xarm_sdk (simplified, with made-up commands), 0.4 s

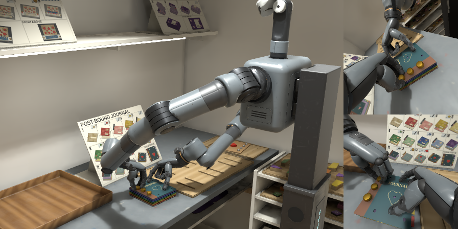R 450 182 46, 9 51 -85, 97 -23 -4, 53, tips 19 -2 124, 28 92 125, 6 44 74, -13 41 65. L 494 264 49, 0 -6 -100, 12 99 -6, 11, tips 12 -35 123, 25 -62 124, 6 -62 123, -13 -40 60. Base. Camera -517 1480 806, 55 -79 -27, -82 -58 3
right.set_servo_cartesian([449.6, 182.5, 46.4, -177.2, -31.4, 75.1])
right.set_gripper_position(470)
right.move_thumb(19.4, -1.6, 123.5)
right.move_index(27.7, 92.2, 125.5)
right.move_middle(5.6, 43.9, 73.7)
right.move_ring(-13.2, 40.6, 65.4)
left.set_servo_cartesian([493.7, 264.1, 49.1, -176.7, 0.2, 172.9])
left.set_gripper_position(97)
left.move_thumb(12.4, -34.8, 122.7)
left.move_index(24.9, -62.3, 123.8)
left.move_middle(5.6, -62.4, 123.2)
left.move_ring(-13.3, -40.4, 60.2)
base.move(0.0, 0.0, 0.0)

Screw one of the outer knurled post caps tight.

right.set_servo_cartesian([450.5, 181.0, 37.2, -177.2, -30.6, 74.9])
right.set_gripper_position(464)
right.move_thumb(16.5, -0.6, 123.5)
right.move_index(27.5, 92.9, 125.3)
right.move_middle(5.6, 43.9, 73.8)
right.move_ring(-13.2, 40.6, 65.5)
left.set_servo_cartesian([492.1, 265.2, 46.6, -177.1, -0.3, 156.8])
left.set_gripper_position(117)
left.move_thumb(11.7, -33.6, 122.2)
left.move_index(24.9, -64.6, 123.8)
left.move_middle(5.6, -63.4, 123.2)
left.move_ring(-13.2, -40.4, 61.6)
